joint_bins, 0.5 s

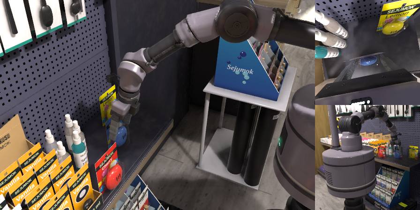R joints -17 71 56 -17 44 7, 681 184 84, 26 2 -97, 5 -100 0, 87. Torso joints 137. Camera 192 845 749, 37 -73 -57, -89 -46 0

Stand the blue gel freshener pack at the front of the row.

131 117 142 129 127 124 186 128
